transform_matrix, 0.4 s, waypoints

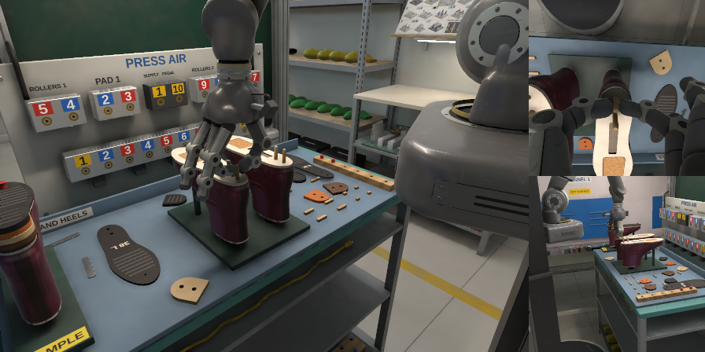R 462 60 206, 0 6 -100, 33 94 5, 6, tips 0 -17 157, 30 95 176, 0 13 160, -30 94 177. Base. Camera 108 547 479, 47 -78 -42, -86 -51 -2
matrix: -0.943 0.331 -0.003 0.462 0.331 0.942 0.056 0.060 0.021 0.052 -0.998 0.206; gripper: 0.006; thumb: 0.000 -0.017 0.157; index: 0.030 0.095 0.176; middle: 0.000 0.013 0.160; ring: -0.030 0.094 0.177
base: 0.000 0.000 0.000

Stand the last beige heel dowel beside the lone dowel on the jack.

matrix: -0.937 0.348 -0.009 0.472 0.348 0.937 0.037 0.064 0.021 0.032 -0.999 0.238; gripper: 0.020; thumb: 0.000 -0.022 0.157; index: 0.030 0.113 0.166; middle: 0.000 0.021 0.160; ring: -0.030 0.113 0.166
